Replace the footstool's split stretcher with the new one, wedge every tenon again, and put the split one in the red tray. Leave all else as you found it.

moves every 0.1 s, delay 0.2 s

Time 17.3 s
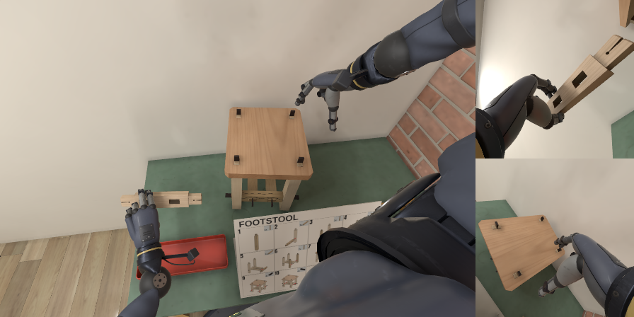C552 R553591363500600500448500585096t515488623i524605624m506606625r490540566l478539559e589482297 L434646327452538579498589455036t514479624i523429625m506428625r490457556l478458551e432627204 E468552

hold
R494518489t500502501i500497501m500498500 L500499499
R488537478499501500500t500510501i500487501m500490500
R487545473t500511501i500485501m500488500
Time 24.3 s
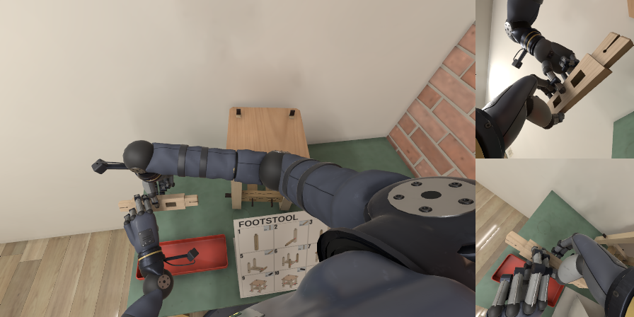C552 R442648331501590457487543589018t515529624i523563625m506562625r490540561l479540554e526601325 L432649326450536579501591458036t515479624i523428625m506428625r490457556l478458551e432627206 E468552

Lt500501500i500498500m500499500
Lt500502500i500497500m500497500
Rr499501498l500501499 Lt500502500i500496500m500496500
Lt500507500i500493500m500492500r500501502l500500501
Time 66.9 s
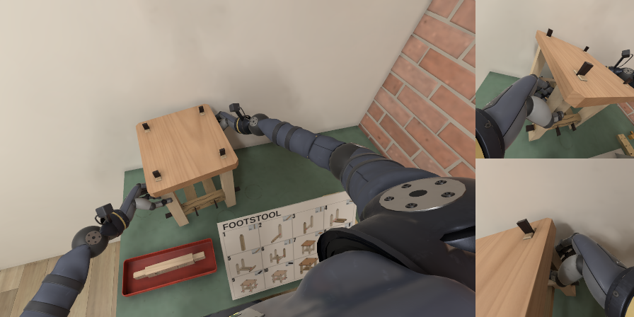C552 R475647402419557485482500598031t515524624i521569626m503571625r487568621l472567609e568598327 L448647335583543535538500408030t514476624i519431626m504431626r487432622l472436609e408616217 E468552

B500500505
B500500504
B500500504
B500500504
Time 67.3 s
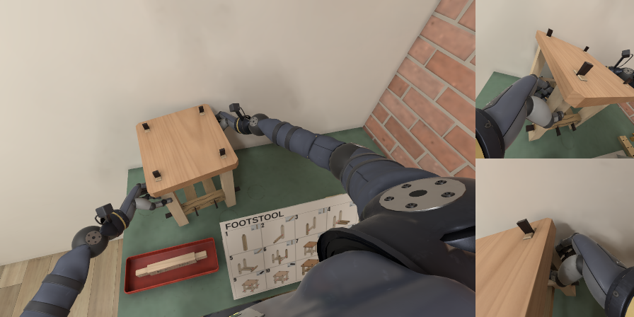C552 R475647402419557485482500598031t515524624i521569626m503571625r487568621l472567609e568598327 L448647335583543535538500408030t514476624i519431626m504431626r487432622l472436609e408616217 E468552

hold
B500500502
hold
hold
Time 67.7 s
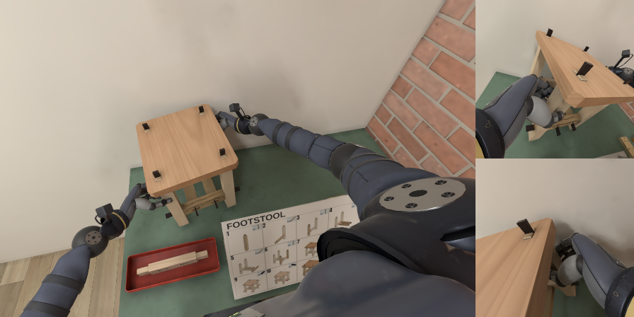C552 R475647402419557485482500598031t515524624i521569626m503571625r487568621l472567609e568598327 L448647335583543535538500408030t514476624i519431626m504431626r487432622l472436609e408616217 E468552

B500500500
B500500501
B500500502
B500500503
B500500504
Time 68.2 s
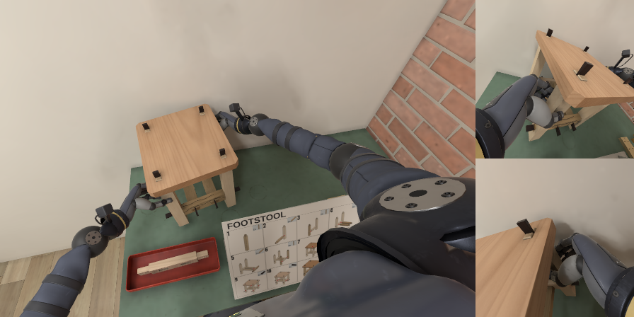C552 R474647402419557485482500598031t515524624i521569626m503571625r487568621l472567609e568598327 L448647335583543535538500408030t514476624i519431626m504431626r487432622l472436609e408616217 E468552

B500500505
B500500506
B500500507
B500500507
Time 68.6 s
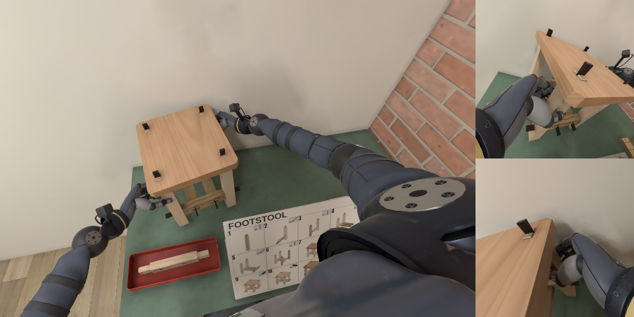C552 R475647402419557485482500598031t515524624i521569626m503571625r487568621l472567609e568598327 L448647335583543535538500408030t514476624i519431626m504431626r487432622l472436609e408616217 E468552

Ri499478492r501496499 B500500508
B500500508
B500500509
B500500509
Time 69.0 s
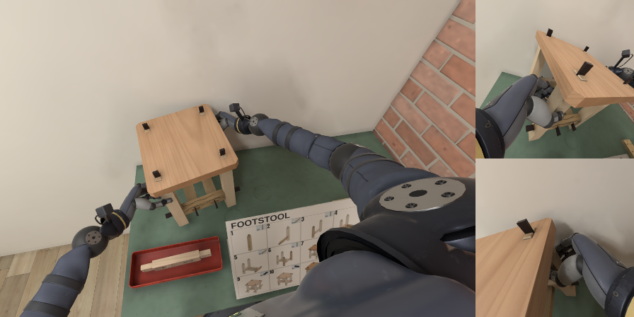C552 R475647402419557485482500598031t515524624i521569626m503571625r487568621l472567609e568598327 L448647335583543535538500408030t514476624i519431626m504431626r487432622l472436609e408616217 E468552

B500500509
B500500508
B500500508
B500500509
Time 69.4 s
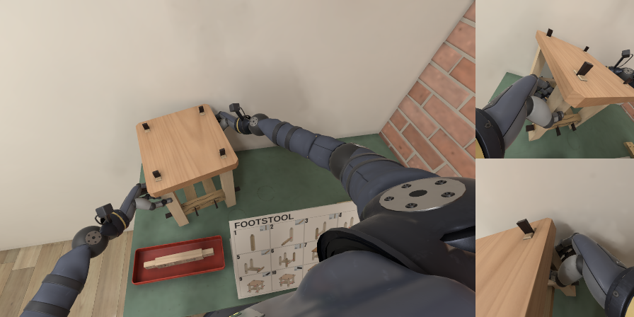C552 R475647402419557485482500598031t515524624i521568626m503571625r487568621l472567609e568598327 L448647335583543535538500408030t514476624i519432626m504431626r487432622l472436609e408616217 E468552

B500500509
B500500508
B500500507
B500500507
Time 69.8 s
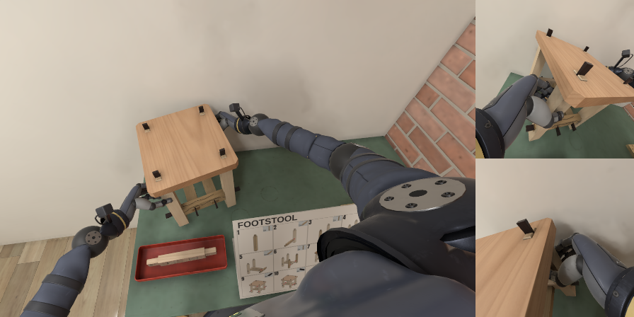C552 R474647402419557485482500598031t515524624i521568626m503571625r487568621l472567609e568598327 L448647335583543535538500408030t514476624i519432626m504431626r487432622l472436609e408616217 E468552

B500500506
B500500505
B500500505
B500500504
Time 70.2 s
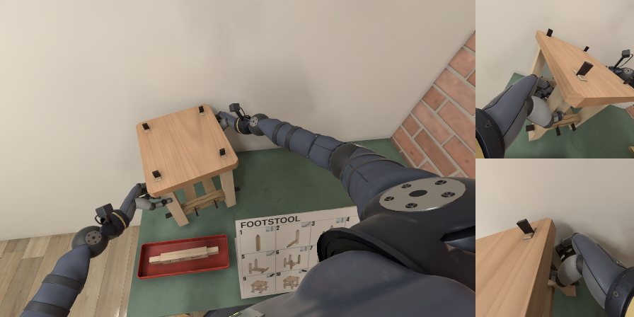C552 R475647402419557485482500598031t515524624i521568626m503571625r487568621l472567609e568598327 L448647335583543535538500408030t514476624i519432626m504431626r487432622l472436609e408616217 E468552

B500500503
hold
hold
hold
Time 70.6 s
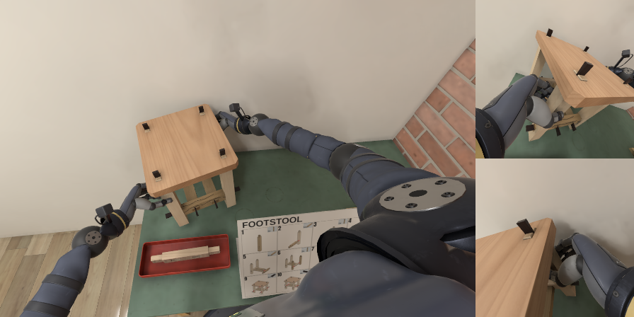C552 R475647402419557485482500598031t515524624i521568626m503571625r487568621l472567609e568598327 L448647335583543535538500408030t514476624i519432626m504431626r487432622l472436609e408616217 E468552

R494495496500501500500 L490496498500501500500
R487494496501503500500 L480495498500502500500
R482494496501503501500 L473495499500502500500
R483496496500503501500 L475496499500503500500
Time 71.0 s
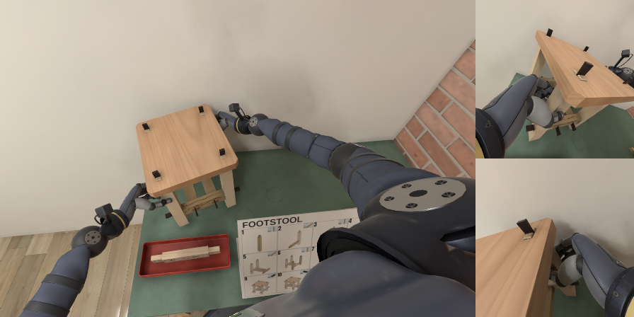C552 R474647402420558485483501598031t515524624i521568626m503571625r487568621l472567609e567598327 L447647335584543534537500407030t514476624i519432626m504431626r487432622l472436609e407615217 E468552

R490500496500502500500 L484501498t508465487i501520494r500505499
R497503497 L494504498
R501505498 L500506497
R502504498 L501505498
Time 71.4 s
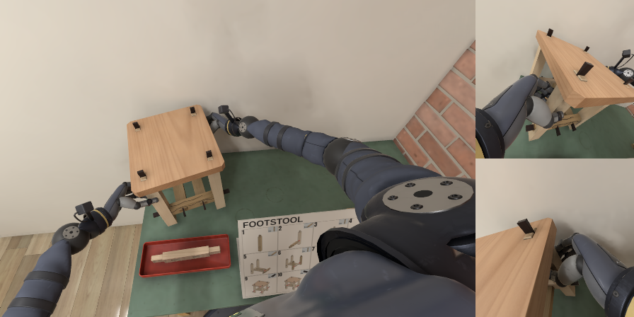C552 R467648402419558489486500599031t515524624i521568626m503571625r487568621l472567609e565596329 L437648336585543531534500406030t514476624i519432626m504431626r487432622l472436609e407614219 E468552

R502503498 L501504498
R501503498 L500503497
R500501498 L500502497
R501501498 L500501498
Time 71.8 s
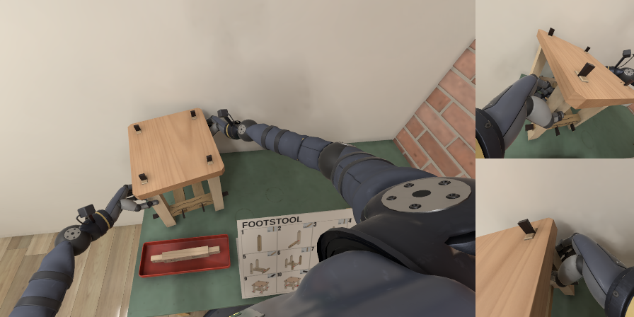C552 R466651402419558489486500599031t515524624i521568626m503571625r487568621l472567609e561599328 L436651336585543531534500406030t514477624i521432626m504432626r487432622l472436609e409616220 E468552

R502501498
L500500498
hold
R499499498 L499500497500500499500
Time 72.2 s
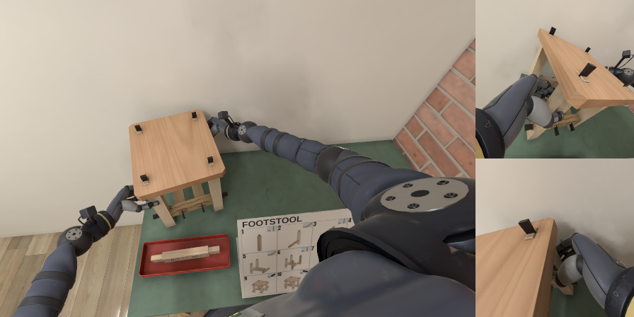C552 R466653402419557489486500599031t515524624i521568626m503571625r487568621l472567609e560601327 L436653336585543531534501406030t514477624i521432626m504432626r487432622l472436609e409616220 E468552

hold
hold
hold
R501496499
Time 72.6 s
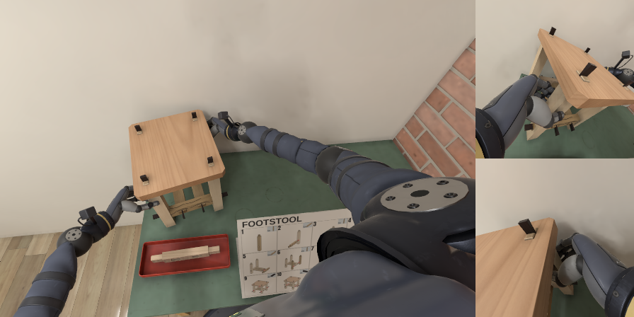C552 R466653402419557489486500599031t515524624i521568626m503571625r487568621l472567609e560601327 L436653336585543532534501406030t515477624i521432626m504432626r487432622l472436609e410617220 E468552

hold
hold
hold
hold
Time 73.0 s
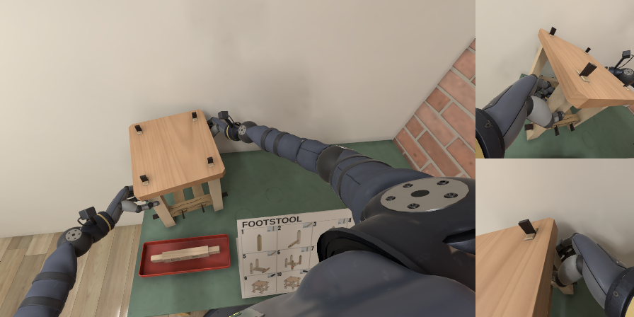C552 R466652402419558489486500599031t515524624i521568626m503571625r487568621l472567609e561600327 L436653336585543531534501406030t515477624i521432626m504432626r487432622l472436609e410617220 E468552

R501496499
hold
hold
hold
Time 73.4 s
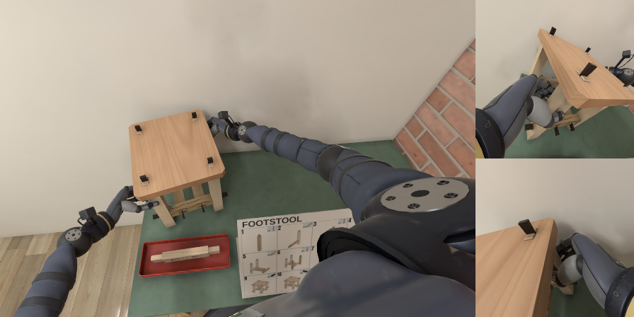C552 R466652402419558489486500599031t515524624i521568626m503571625r487568621l472567609e561600327 L436653336585543531534501406030t515477624i521432626m504432626r487432622l472436609e410617220 E468552

R501496499
hold
hold
hold
R500499499500500500500t508528491i499482494m501493498r500497499
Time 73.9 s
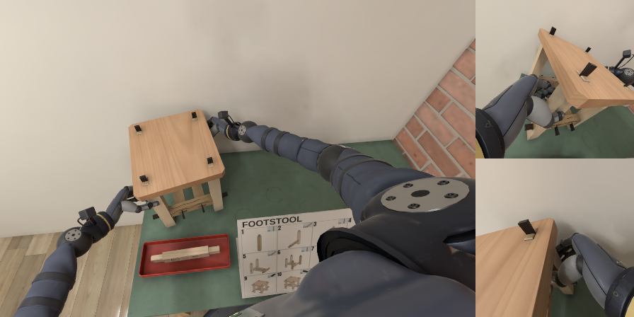C552 R466652402419558489486500599031t515524624i521568626m503571625r487568621l472567609e561600328 L436653336585543531534501406030t515477624i521432626m504432626r487432622l472436609e410617220 E468552

Rt503512497i499492498m501497499r500499500
Rt500499500i500501500m500501500r500501500l500501500
Rt500498500i500502500m499502500r500502500l500502500
Rt501497500i501503500m499503500r500504500l500504500
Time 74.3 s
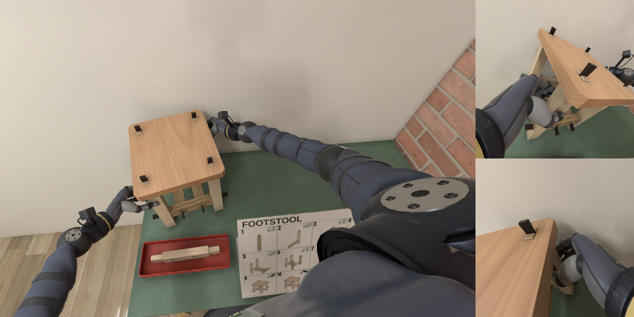C552 R466652402419558489486500599032t515523624i521569626m504571625r487568621l472567609e561600327 L436653336585543531534501406030t515477624i521432626m504432626r487432622l472436609e410617220 E468552

Rt501497500i500503500m500504500r500505500l500505500
Rt501490500i500510500m500510500r500511500l501512500
Ri500510500m501508500l500514500
Rt500494500m500504500
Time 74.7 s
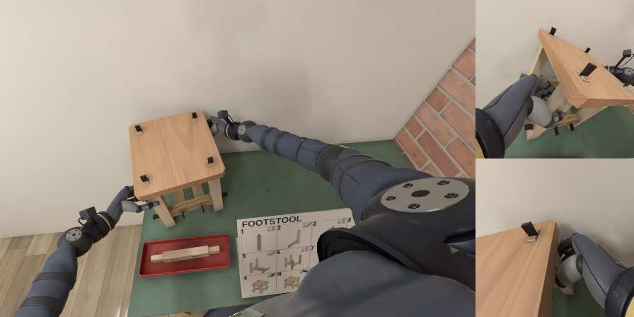C552 R466652402419557489486500599038t515520624i521572626m503575625r487572621l472570609e561600328 L436653336585543532534501406030t515477624i521432626m504432626r487432622l472436609e410617221 E468552

hold
Rm500499500l500501500
hold
hold
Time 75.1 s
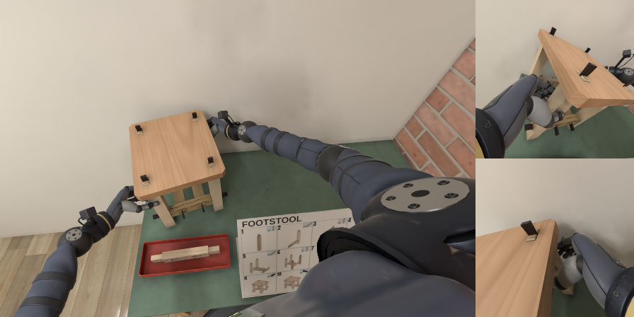C552 R466652402419558489486500599055t515512624i521582626m504581625r487581621l472584609e561600328 L436653336585543531534501406030t515477624i521432626m504432626r487432622l472436609e410617221 E468552

Ri500499500
hold
R500501500
R499502501
Li499519494m499510496r501506498
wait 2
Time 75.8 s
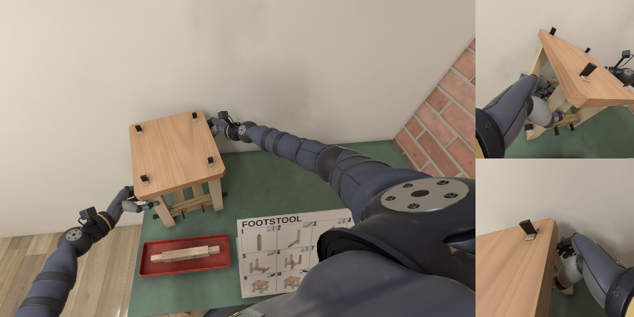C552 R466653402419558489486500599054t515512624i521581626m504581625r487581621l472584610e560601328 L436653336585543531534501406030t515477624i521432626m504432626r487432622l472436609e410617221 E468552

R510494503
R520489506
R527486505499501500500
R527486501497501500500
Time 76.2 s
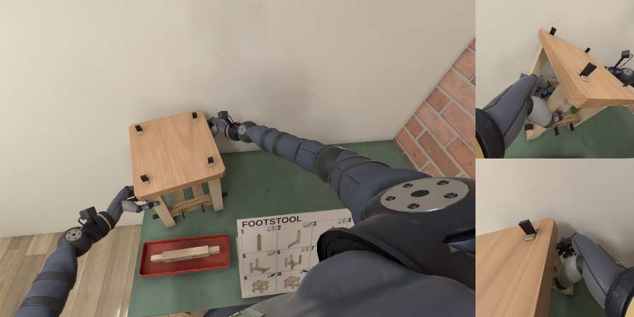C552 R467652403419558489486500599054t515512624i521581626m504581625r487581621l472584610e561600328 L436653336585543531534501406030t515477624i521432626m502432625r488432622l472436609e410617221 E468552

R521496493491502500500
R514508485485503501500
R510515481482504501500
R509517481481504501500
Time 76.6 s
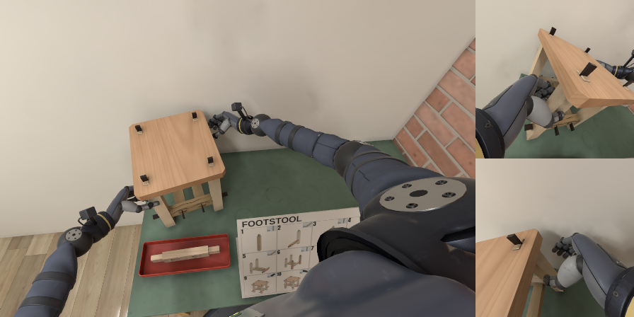C552 R478648403419557487488506599054t515512624i521581626m504581625r487581621l472584610e570596328 L436653336585543531534501406030t515477624i521432626m502432625r488432622l472436609e410617221 E468552

R509516481481504501500
R509515482483504501500
R506509488489502500500
hold
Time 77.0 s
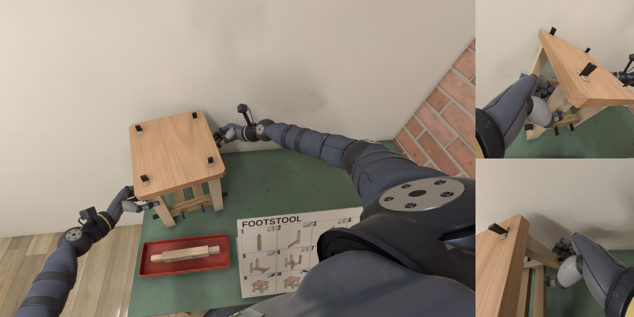C552 R482655395417550477494533594054t515512624i521581626m504581625r487581621l472584610e575595327 L436653336585543531534501406030t515477624i521432626m502432625r488432622l472436609e410617221 E468552

Lt505465487m501510497r500505499
hold
hold
Rt500498501i499504500m500495498
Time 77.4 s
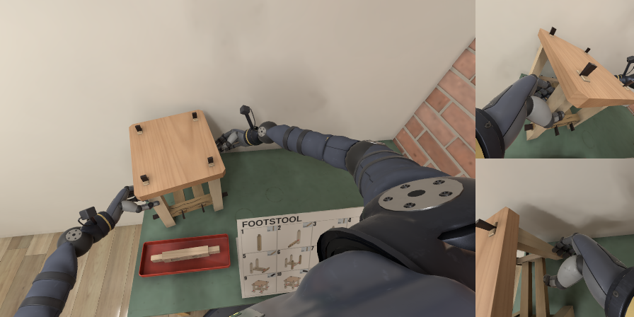C552 R484657392416548474496542591054t515512624i521581626m504581625r487581621l472584610e576595327 L436653336585543531534501406030t515477624i521432626m503431625r487431622l472436609e410617221 E468552

Rt500490502i498512501m500482489r501486495l501495500
Rt500482500i496519499m501468472r502464477l504473493
Rt500480498i495519498m502469458r502461458l507457474
Rt500485497i496513497m501483464r501474455l505463455
Rr500494470l503482458
